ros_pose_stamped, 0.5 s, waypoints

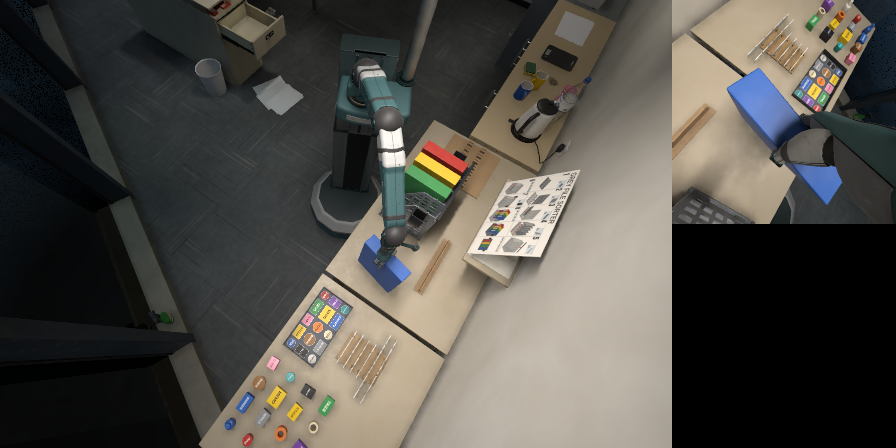R 644 197 1085, -51 33 -80, 66 -44 -60, 65, tips 25 53 120, 26 134 108, 3 132 119. Base. Camera 1038 -7 2286, -36 -2 -93, -14 99 3
pose: {position: {x: 0.6441, y: 0.1971, z: 1.0852}, orientation: {x: -0.835, y: -0.448, z: 0.153, w: 0.280}}
gripper: {position: 0.0652}
thumb: {thumb_x: 0.0248, thumb_y: 0.0529, thumb_z: 0.1195}
index: {index_x: 0.0258, index_y: 0.1337, index_z: 0.1076}
middle: {middle_x: 0.0035, middle_y: 0.1323, middle_z: 0.1186}
base: {forward: 0.0000, left: 0.0000, turn_left: 0.000}

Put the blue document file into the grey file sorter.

pose: {position: {x: 0.6449, y: 0.1966, z: 1.0927}, orientation: {x: -0.835, y: -0.449, z: 0.150, w: 0.279}}
gripper: {position: 0.0511}
thumb: {thumb_x: 0.0223, thumb_y: 0.0707, thumb_z: 0.1092}
index: {index_x: 0.0261, index_y: 0.1296, index_z: 0.1112}
middle: {middle_x: 0.0047, middle_y: 0.1341, middle_z: 0.1163}
